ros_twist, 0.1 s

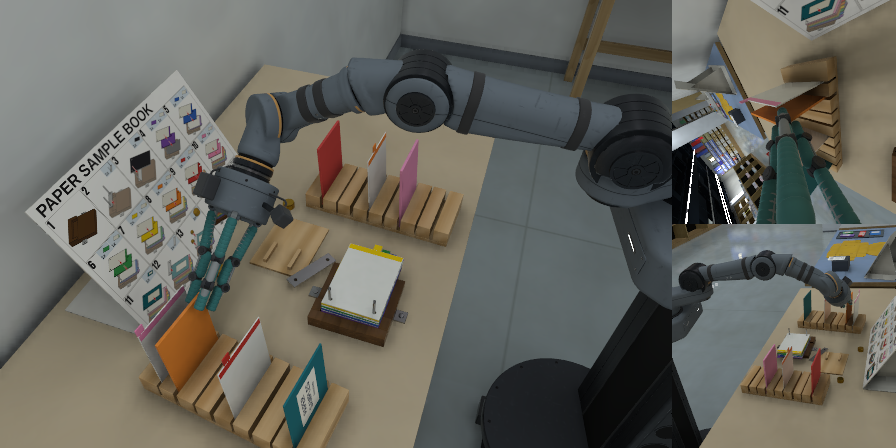R 784 230 147, 26 75 -61, 25 -67 -70, 22. Base. Camera 514 709 832, 9 -69 -72, -99 -13 0

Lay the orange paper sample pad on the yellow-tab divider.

twist: {linear: {x: -0.011, y: 0.000, z: -0.002}, angular: {x: 0.01, y: 0.05, z: 0.10}}
gripper: {position: 0.013}
cmd_vel: {linear: {x: 0.000, y: 0.000}, angular: {z: 0.00}}
